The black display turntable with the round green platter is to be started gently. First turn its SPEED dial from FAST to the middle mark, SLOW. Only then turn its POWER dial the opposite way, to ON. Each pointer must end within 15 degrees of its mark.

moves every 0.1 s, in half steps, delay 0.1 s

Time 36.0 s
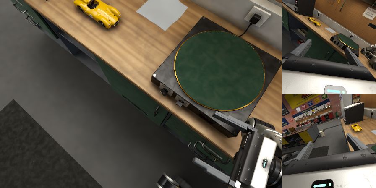C571 R534598261413507550550510586110e601654268 L465632211515514598597479488110e428644094

hold
R500496500 L500496500
R500482500e500482500 L500482500e500482500
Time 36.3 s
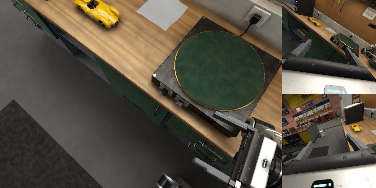C571 R534597261413507550550510586110e601654268 L465632211515514598597479488110e428644094

R500466500e497468500 L500466500e500466500
R500456500e500456500 L500454500e500456500
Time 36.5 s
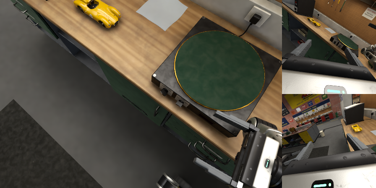C571 R534594261413507549550510586110e601652268 L465629211515514598597479488110e428642094

R500450500e508446499 L500450500e502452501
R500456500e507454498 L500458500e500458500
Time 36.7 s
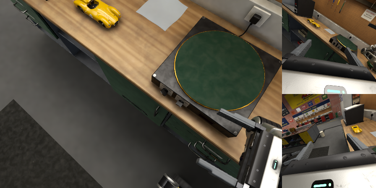C571 R534589261413507549550510586110e601647268 L465624211515514598597479488110e428637094

R500458500e501460498 L500460500e500460500
R500458500e497458500 L500458500e500458500
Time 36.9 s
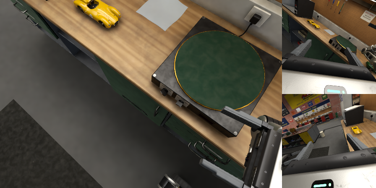C571 R534584261413507550550510586110e602642268 L465619211515514598597479488110e428632094

R500458500e499460502 L500458500e500458500
R500464500e497466500 L500464500e500462500
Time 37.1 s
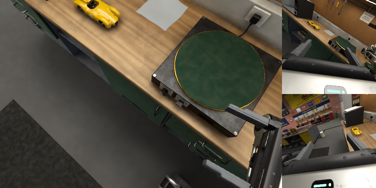C571 R534579261413507550550510586110e602637268 L465614211515514598597479488110e428627094

R500476500e489478501 L500474500e501470498
R500490500
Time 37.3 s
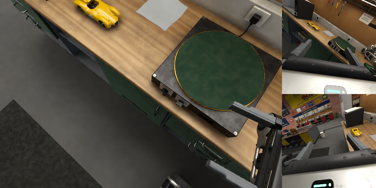C571 R534576261413507549550510586110e602633268 L465610211515514598597480488110e428623094

hold
hold
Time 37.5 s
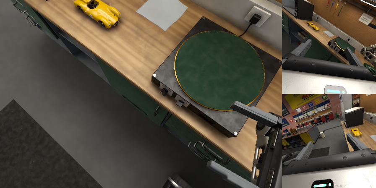C571 R534575261413507549550510586110e600632268 L465610211515514598597479488110e428621094

hold
hold
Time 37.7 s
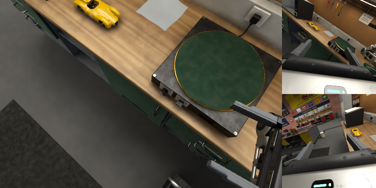C571 R534575261413507549550510586110e601632268 L465610211515514598597479488110e428621094

R483506515498496499495
R464512533494492498490
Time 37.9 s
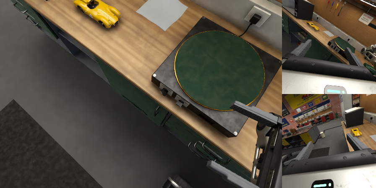C571 R533575261413507549550510586110e601632268 L465610211515514598597480488110e428621094

R447518553491488498500
R437522563490488497494
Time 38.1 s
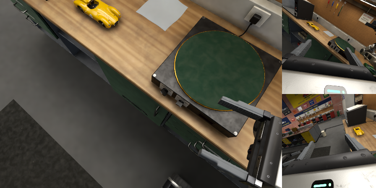C571 R528577266411509545546512588100e599634268 L465610211515514598597479488110e428621094

R431524570490488497500
R427526575491488498495
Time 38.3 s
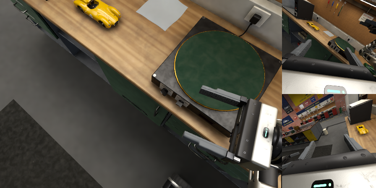C571 R521579273409512541542515589094e598637268 L465610211515514598597480488110e428621094

R426528580491490498500
R426528580493494500495
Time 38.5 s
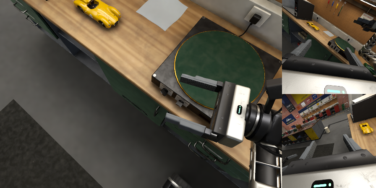C571 R512583282408515536538518591089e597638268 L465610211515514598597480488110e428621094

R429528579494496501500e480492510
R429528579496498502495e463496515
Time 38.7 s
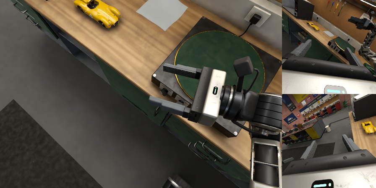C571 R504586290407516533536520591084e596637269 L465610211515514598597480488110e428621094

R428530581e448508515
R429530582498502503494
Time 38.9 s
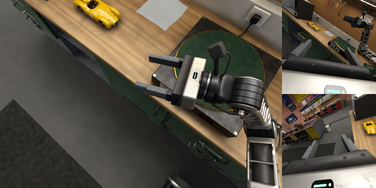C571 R496589299407516532535522591079e592637270 L465610211515514598597479488110e428621094

R429530579499504504500
R429534579502506507495
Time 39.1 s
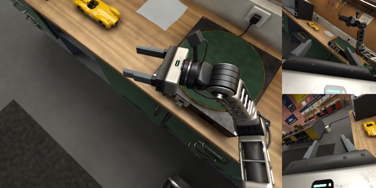C571 R488593308407516533536523591073e585638272 L465610211515514598597480488110e428621094

R428536578504508508500
R428538578504510511495
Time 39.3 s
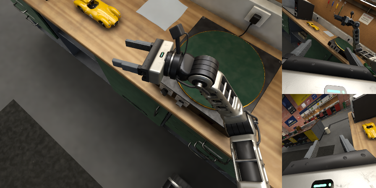C571 R480597317407513535537523590068e578640273 L465610211515514598597479488110e428621094

R428542574509514515500
R429548569511518519495
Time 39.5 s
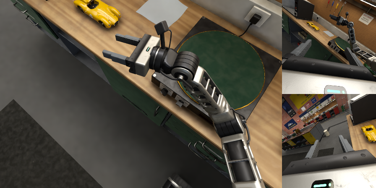C571 R472602326408509539540523589063e570642273 L465610211515514598597479488110e428621094

R431552563513522523500
R434560553516524528494
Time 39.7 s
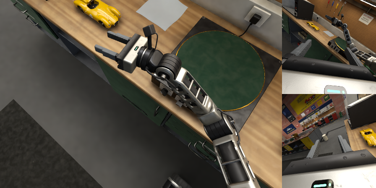C571 R464607333411500545544522587058e563645271 L465610211515514598597479488110e428621094

R444568533517526533500
R459574511518530539495
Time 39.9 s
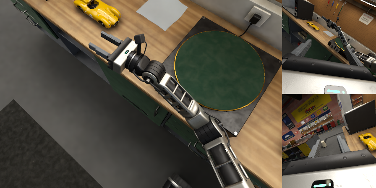C571 R457614338416487553550521584052e555650268 L465610211515514598597479488110e428621094

R479574489517530541500
R498576470513530543495
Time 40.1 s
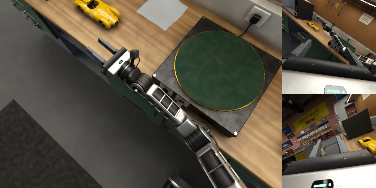C571 R453623338425472560555524580047e548657262 L465610211515514598597479488110e428621094

R521576456509530544500e463564416
R540576445504532544495e480558421
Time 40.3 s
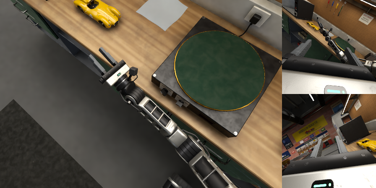C571 R454631334438458566559530575042e541665252 L465610211515514598597479488110e428621094

R557572443498532542500e487554419
R566570440495532539494e491546417
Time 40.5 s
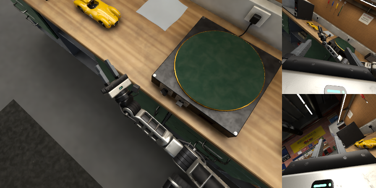C571 R459639328453449572562539568037e539672243 L465610211515514598597479488110e428621094

R578564441494532538500e495540418
R577556448490528535500
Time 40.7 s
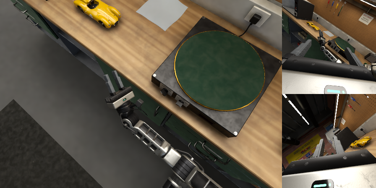C571 R466647321470445578564549559031e538677234 L465610211515514598597480488110e428621094

R549534469493518522500e507516465
R517510491e514502508
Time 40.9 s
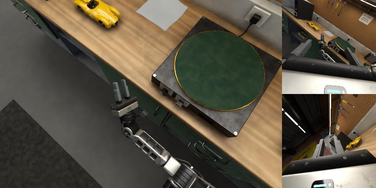C571 R474653316484445582563559552031e538681226 L465610211515514598597479488110e428621094

Re519498527
R504500501499502502495e519498527
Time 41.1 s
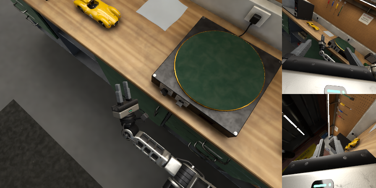C571 R475653315486445582562560550031e540682226 L465610211515514598597479488110e428621094

R533518483493512512500e516510492
R572542462488524526500e511522450
